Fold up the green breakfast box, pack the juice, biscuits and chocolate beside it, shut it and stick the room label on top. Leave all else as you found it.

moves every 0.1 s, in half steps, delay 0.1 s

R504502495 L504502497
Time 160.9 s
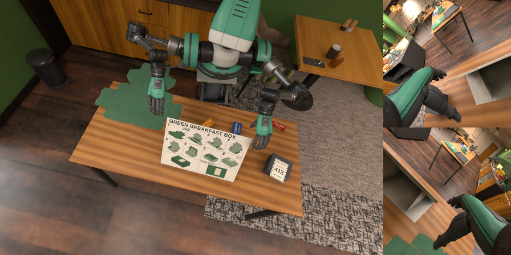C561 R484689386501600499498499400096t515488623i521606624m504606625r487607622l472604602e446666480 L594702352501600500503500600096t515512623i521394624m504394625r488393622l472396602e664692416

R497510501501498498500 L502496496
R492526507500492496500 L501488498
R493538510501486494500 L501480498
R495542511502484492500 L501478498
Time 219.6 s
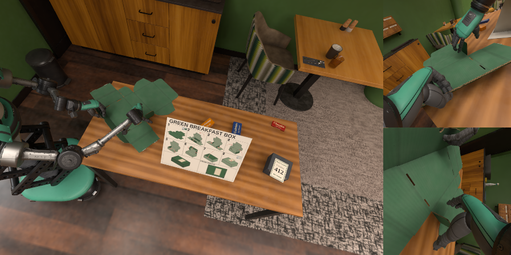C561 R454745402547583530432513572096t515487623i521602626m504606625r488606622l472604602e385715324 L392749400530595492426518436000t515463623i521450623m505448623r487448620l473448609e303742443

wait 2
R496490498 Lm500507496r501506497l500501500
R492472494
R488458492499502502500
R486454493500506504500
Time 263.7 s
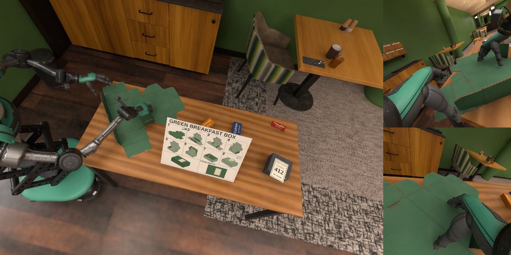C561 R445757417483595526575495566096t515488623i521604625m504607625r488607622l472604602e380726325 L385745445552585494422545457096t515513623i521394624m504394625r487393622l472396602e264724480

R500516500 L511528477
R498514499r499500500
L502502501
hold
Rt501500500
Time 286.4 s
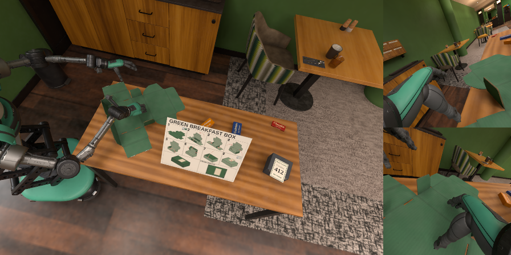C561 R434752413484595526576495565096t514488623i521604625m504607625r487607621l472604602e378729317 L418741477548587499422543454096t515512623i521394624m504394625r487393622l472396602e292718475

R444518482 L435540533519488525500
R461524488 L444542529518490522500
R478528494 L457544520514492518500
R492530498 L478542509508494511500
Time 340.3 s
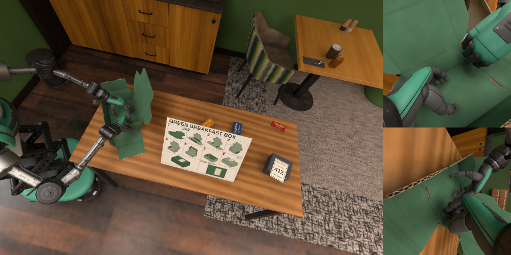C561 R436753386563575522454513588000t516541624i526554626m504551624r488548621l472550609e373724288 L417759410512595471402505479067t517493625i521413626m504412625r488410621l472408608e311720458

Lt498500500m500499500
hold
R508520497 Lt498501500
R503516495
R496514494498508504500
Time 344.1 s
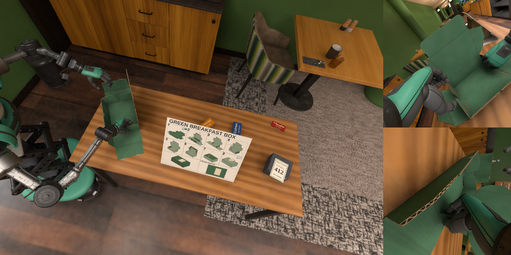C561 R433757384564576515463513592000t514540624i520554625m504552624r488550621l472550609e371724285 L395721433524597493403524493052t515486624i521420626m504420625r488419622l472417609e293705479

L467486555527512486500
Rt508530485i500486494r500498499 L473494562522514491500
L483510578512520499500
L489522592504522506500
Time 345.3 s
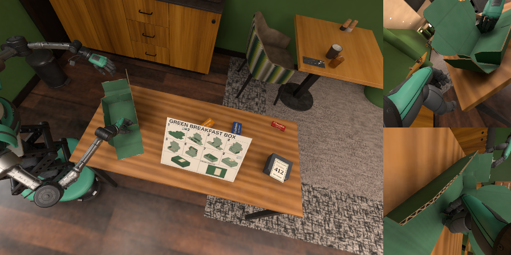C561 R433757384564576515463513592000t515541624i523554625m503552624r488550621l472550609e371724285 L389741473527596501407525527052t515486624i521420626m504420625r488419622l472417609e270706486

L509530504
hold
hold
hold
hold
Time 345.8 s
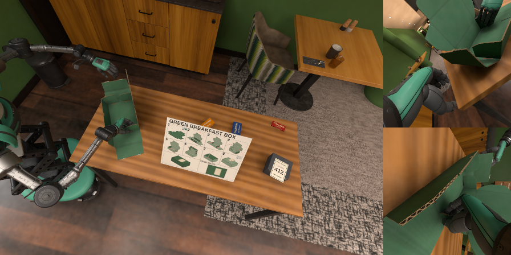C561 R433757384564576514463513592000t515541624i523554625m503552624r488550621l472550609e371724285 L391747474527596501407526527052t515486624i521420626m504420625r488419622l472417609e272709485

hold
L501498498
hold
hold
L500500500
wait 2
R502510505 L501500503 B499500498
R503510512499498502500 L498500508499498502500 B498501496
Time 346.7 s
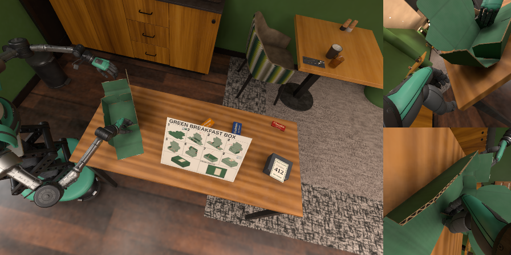C561 R433757384564576514463513592000t515541624i523554625m503552624r488550621l472550609e371724285 L390746474527596501407526527052t515486624i521420626m504420625r488419622l472417609e271709485

R507510519499496502500 L495500515499496502500 B496502492
R509510527499496502500 L494500522500496500500 B494502489
R510510536499494502500t506529486i498487495m501493497r500499500 L492502527500494500500 B493503486
R512510541499494502500 L491502529500492500500 B492503483
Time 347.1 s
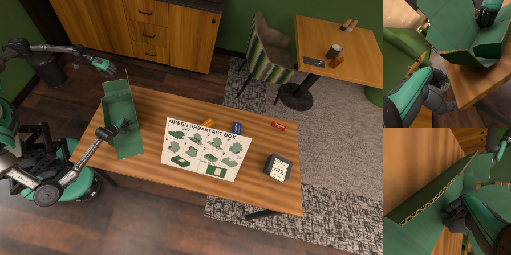C561 R433757384564575515463513592000t515541624i523554625m503552624r488550621l472550609e369726286 L390746474527596501407525527052t515486624i521420626m504420625r488419622l472417609e272708485

R513510546499492502500 L491500533500492500500 B491504481
R513510551499492502500 L488500539500492500500 B490504480
R514510553499492502500 L487500540500492500500 B490504479
R514510555499490502500 L487502540500492500500 B489504478
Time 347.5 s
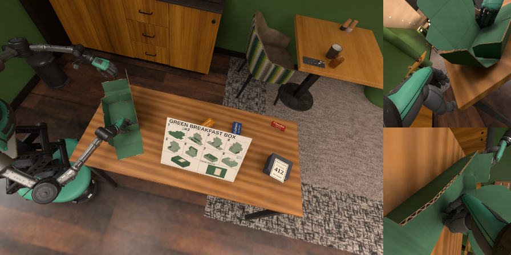C561 R433757384564575515463513592000t515541624i523554626m504552624r487551622l472550609e364728290 L390746474527596501407525526052t515486624i521420626m504420625r488419622l472417609e271708485

R514510553498490504500 L488500539500492500500 B489504478
R514510553498492504500 L488500539500492500500 B490504478
R512510550499492502500 L489500537500492500500 B491504479
R512512545499492502500 L491502533500492500500 B491504481
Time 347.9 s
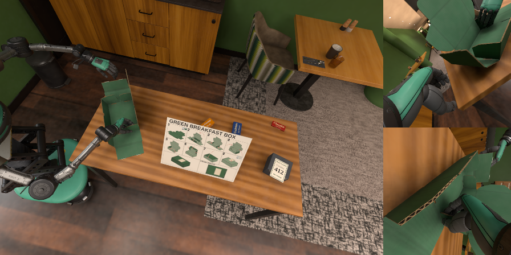C561 R433757384564576514463513592000t515541624i523554626m504552624r487551622l472550609e360728295 L390746474527596501407526527052t515486624i521420626m504420625r488419622l472417609e271707485

R512512541499492502500 L491502529500492500500 B492503484
R509510533499494502500 L492500525500494500500 B493503487
R508510526499496502500 L496500518 B494502489
R504510520 L498502513499498502500 B496501492
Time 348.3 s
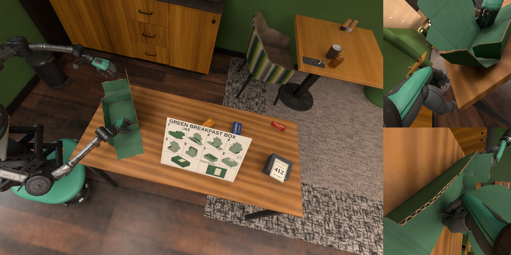C561 R433757384564576515463513592000t515541624i523554626m504552624r487551622l472550609e355728298 L390746474527596501407526526052t515486624i521420626m504420625r488419622l472417609e271706486

R502512510499498502500 L499500506 B498501496
L501500503502498501500
Rr500497499
L502502501500500500500
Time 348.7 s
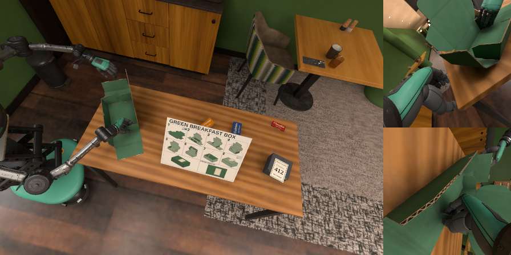C561 R433757384564575515463513592000t515541624i523554626m504552624r487551622l472550609e354727299 L390746474527596501407525527052t515486624i521420626m504420625r488419622l472417609e271706486

hold
hold
R502500501500500500500 L516500485499510497500
L529500472499522493500
L532498464501528489500
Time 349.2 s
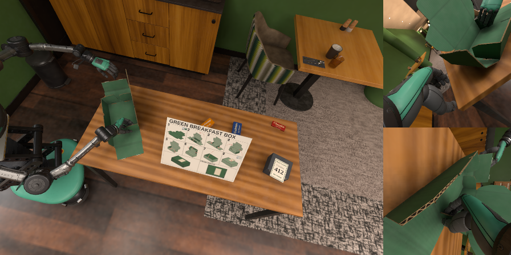C561 R433757384564575515463513592000t515541624i523555626m504552624r487550622l472550609e354727299 L391746473527596500408526529052t515487624i521420626m504420625r488419622l472417609e272707485

L525494466498530486500
L521492466497530483500
L517490468498530481500
L515490468498530481500
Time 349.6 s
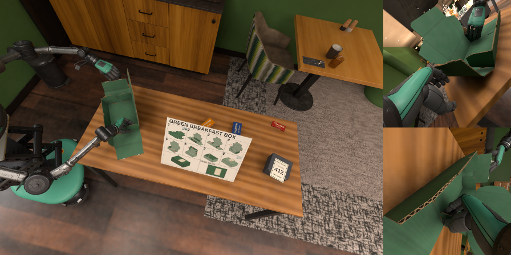C561 R433756384564575515463513592000t515542624i523555626m504552624r487550622l472550609e354727299 L398745465536593492420535548052t515487624i521420626m504420625r488419622l472417609e278711483

Rt505528486m501492496 L515490468495530482500
L515490468497530483500
L515490468497530483500
L515492468497532483500
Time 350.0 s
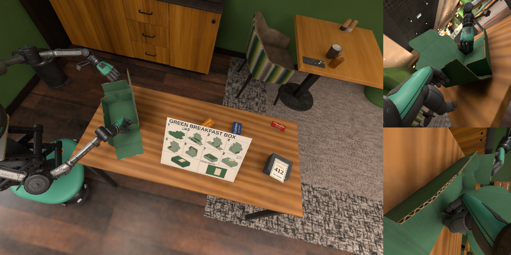C561 R433756384564575515463513592000t515541624i523555626m504552624r487550622l472550609e354727299 L401742457545587481438546563052t515487624i521420626m504420625r488419622l472417609e283716479

L518496467498532486500
L520498463498532486500
L521502461499532488500i501499499
L519506460501532489500
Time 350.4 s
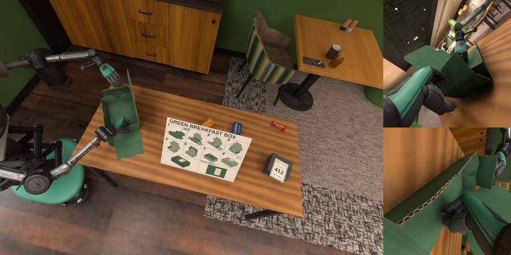C561 R433756384564575515463513592000t515541624i523555626m504552624r487550622l472550609e354727299 L404741451549582469457553573052t515487624i521420626m504420625r488419622l472417609e292719472

L518508458505528489500
L519510456512522493500
L520512458521514497500i500498501e530480483
L519512465529502500500
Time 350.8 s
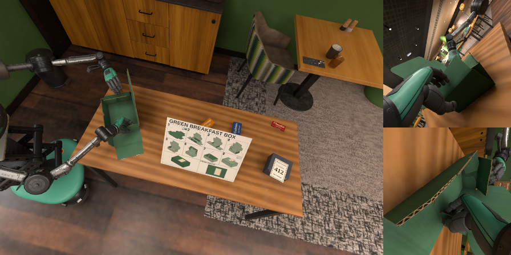C561 R433756384564575515463513592000t515541624i523555626m504552624r487550622l472550609e354727299 L409742440548579460481553583052t515487624i521420625m504420625r488419622l472417609e304718465

Rt504527486r501496499 L517512473533492505500
L516516476534488507500
L516518481533486505500i501500500
L516524485534484503500i501501500
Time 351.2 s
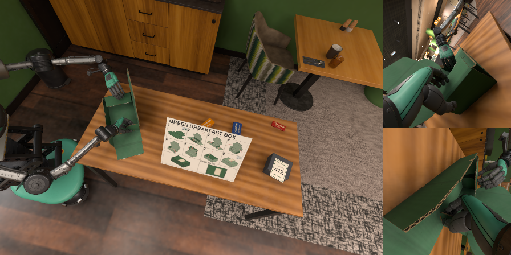C561 R433756384564575515463513592000t515541624i523555626m504552624r487550622l472550609e354727299 L412744435546586480479533592053t515487624i521418625m504420625r488419622l472417609e305714465

L513532491531486499500
L508530497521492499500i501504501
L505528503510496502500i502506501
L505526504i502507501
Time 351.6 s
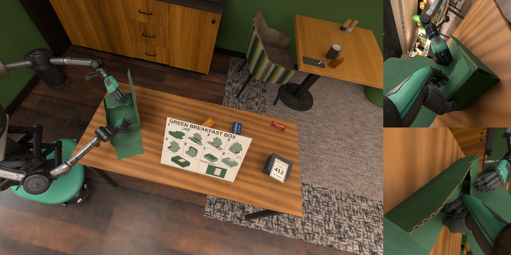C561 R433756384564575515463513592000t515541624i523555626m504553624r487550623l472550609e354727299 L414745432548587500471516594055t515487624i520415625m504420625r488419622l472417609e305712466

Rr501495498 Li502508500
Li502509500
R500508500 Li503510500
hold
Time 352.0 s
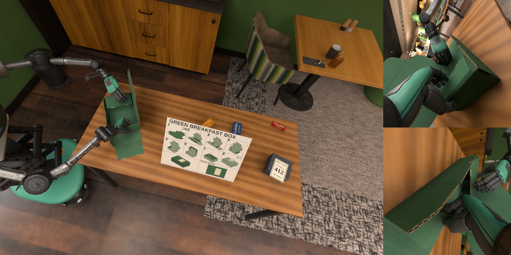C561 R433756384564575515463513592000t515541624i523555626m504553624r487550623l472550609e354727299 L415745432548588500471516594055t515487624i520415625m504420625r488419622l472417609e305712466

R498512499 Li503511500
R496514498 Li502512500
R496516498
Li501510500
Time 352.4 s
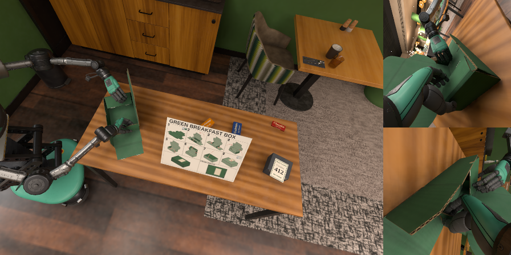C561 R433757384564575516463512592000t515541624i523554626m504552624r487550622l472550609e354728299 L415747433548588501471515594053t515487624i522419626m504420625r488419622l472417609e305712466

Lt500499500i500508499
hold
Lt500498500
L500508504502498501500
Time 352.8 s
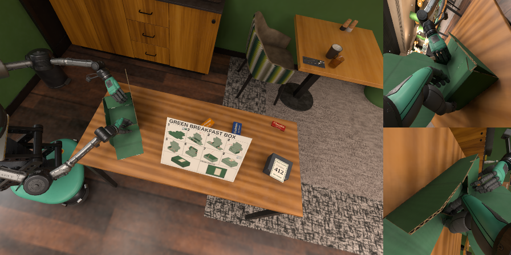C561 R433757384565575516463512592000t515541624i523554626m504552624r487550622l472550609e354728299 L415748433547588501471514595053t515488624i522422626m504420625r488419622l472417609e305712466

Lt500497500i500505500
L501506503i500504500
L501508503502498501500t501496500i499503500
L502518501512496499500i499502499
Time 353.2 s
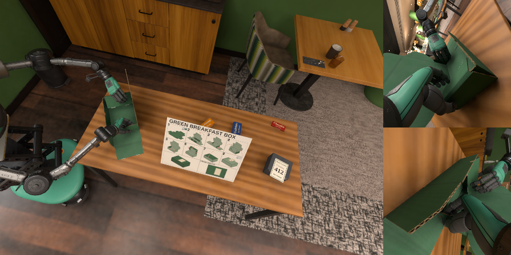C561 R433757384565575516463512592000t515541624i523554626m504552624r487549622l472550609e354728299 L415748433547588502470514594052t514488624i522423626m504420625r488419622l472417609e305712466

L502528501520494496500
L502522501514494498500i500501500
Lt501497500i500499500
hold
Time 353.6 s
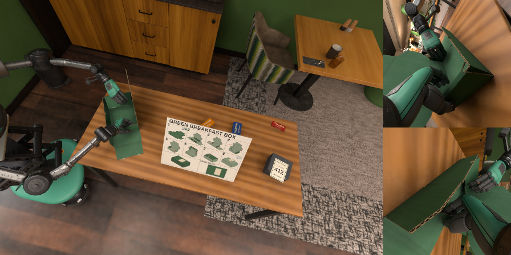C561 R433757384565575516463512592000t515541624i523554626m504552624r487549622l472550609e354728299 L415751433549586512468505595050t515486624i521424625m504420625r488419622l472417609e304712467

L501504503500500500500i500498500
Lt501498500
Li500498501
L502504501t501499500
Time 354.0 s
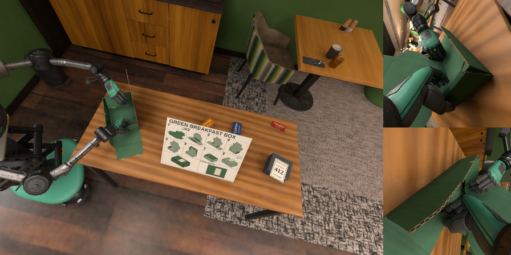C561 R433757384565575516463512592000t515541624i523554626m504552624r487549622l472550609e354728299 L415751433549586512468505595050t515486624i521421625m504420625r488419622l472417609e304712467

Li500499501
Rt503527487r501495497 L502508501502500501500m500503500r500503500l500503500
L503522504511498496500m500505500r500505500l500505500e498496504
L505532504519498493500t499500500m500505500r500505500l500505500
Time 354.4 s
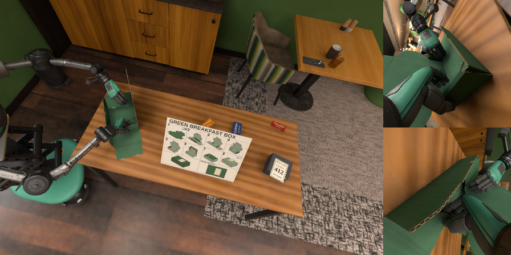C561 R433757384565575516463512592000t515541624i523554626m504552624r487549622l472550609e354728299 L415752433549586513468504595051t515486624i521419626m504421625r488421622l472419609e304712467

L504526506514500493500i501500499m500505500r500505500l500505500
L501514507506502496500t499500500m500501500
L500508509503502499500t501492499i500504499m500502499
L500506509501502498500i500504500
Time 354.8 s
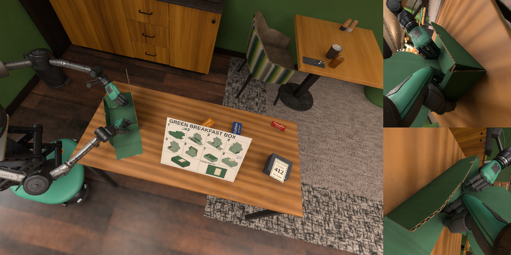C561 R433757384564575516463512592000t514541624i523554626m504552624r487549622l472550609e354728299 L415755434553582520468497595049t515485624i521418625m504424626r488426622l472425609e304712467

L500506509501504498500
L499506511i500505500
L499506511502502501500t500496500i500506500m500504500
L499506511503502499500t500496500i500507500
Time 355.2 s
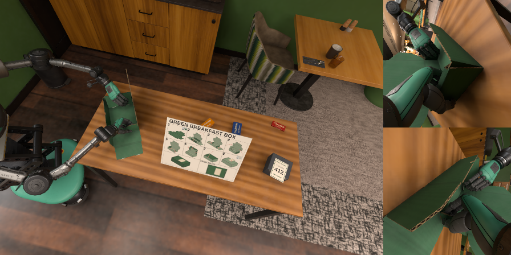C561 R433757384564575516463512592000t514541624i523554626m504552624r487549622l472550609e354728299 L415756435555581519471497596044t515479624i521418625m504424625r488427622l472425609e303713468

L499506511501502498500m500505499
L498506513500502500500
L498506513500502500500t500497499i500508499
L498506513503502499500
